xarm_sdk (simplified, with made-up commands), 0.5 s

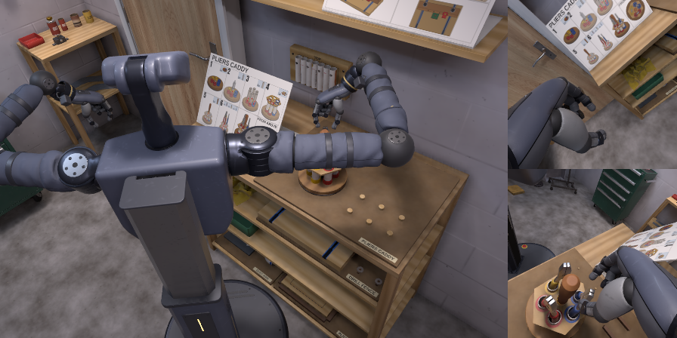R 300 -449 231, -25 10 -96, 33 94 1, 21, tips 15 22 124, 15 72 126, 6 44 74, -10 41 65, -22 40 58. L 427 297 252, 0 0 -100, -60 80 0, 20, tips 15 -22 125, 15 -72 125, 6 -44 74, -10 -40 66, -21 -39 59. Base. Camera -648 -220 1004, 71 1 -70, -7 -99 -9
right.set_servo_cartesian([299.6, -448.7, 230.9, 179.3, -15.4, 161.1])
right.set_gripper_position(188)
right.move_thumb(14.9, 21.5, 124.4)
right.move_index(15.2, 71.9, 125.8)
right.move_middle(6.4, 43.6, 74.1)
right.move_ring(-9.8, 41.4, 65.1)
right.move_little(-21.6, 40.2, 58.2)
left.set_servo_cartesian([427.1, 297.3, 252.4, -179.9, -0.1, -143.4])
left.set_gripper_position(180)
left.move_thumb(14.9, -22.3, 124.6)
left.move_index(15.4, -71.6, 125.4)
left.move_middle(6.4, -43.6, 74.1)
left.move_ring(-9.8, -40.3, 66.3)
left.move_little(-21.0, -39.0, 59.2)
base.move(0.0, 0.0, 0.0)

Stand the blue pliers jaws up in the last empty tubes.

right.set_servo_cartesian([222.6, -475.2, 274.3, 179.8, -7.4, 143.1])
right.set_gripper_position(352)
right.move_thumb(14.9, 9.6, 124.4)
right.move_index(15.2, 84.6, 125.8)
right.move_middle(6.4, 43.3, 74.1)
right.move_ring(-9.9, 41.0, 65.5)
right.move_little(-21.4, 39.1, 59.3)
left.set_servo_cartesian([426.7, 297.4, 252.5, -179.9, -0.1, -143.4])
left.set_gripper_position(179)
left.move_thumb(15.1, -22.3, 124.6)
left.move_index(15.3, -71.3, 125.3)
left.move_middle(6.1, -43.9, 74.5)
left.move_ring(-9.9, -40.2, 66.0)
left.move_little(-20.7, -39.0, 59.4)
base.move(0.2, 0.0, 0.0)
